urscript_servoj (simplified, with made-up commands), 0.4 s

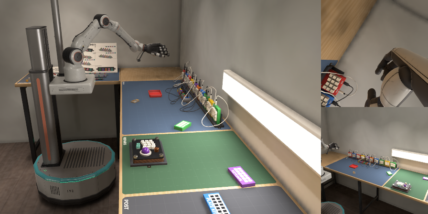R joints -42 44 84 84 -58 -117, 792 351 208, 73 -66 -19, 66 75 -5, 30, tips 22 31 157, 23 102 158, 9 62 105, -14 57 94, -30 55 85. Torso joints 498. Base. Camera 421 -2109 659, 12 93 -35, 99 -13 1
servoj([-0.7356, 0.7698, 1.4732, 1.4672, -1.0183, -2.0485])
rq_move(199)
set_thumb([0.022, 0.031, 0.157])
set_index([0.023, 0.102, 0.158])
set_middle([0.009, 0.062, 0.105])
set_ring([-0.014, 0.057, 0.094])
set_little([-0.030, 0.055, 0.085])
set_torso([0.498])
set_base([0.000, 0.000, 0.0000])

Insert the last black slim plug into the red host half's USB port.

servoj([-0.8489, 0.7002, 1.5096, 1.6241, -1.1160, -2.1005])
rq_move(200)
set_thumb([0.023, 0.031, 0.157])
set_index([0.022, 0.102, 0.158])
set_ring([-0.014, 0.057, 0.093])
set_little([-0.030, 0.055, 0.084])
set_base([0.000, 0.000, 0.0001])
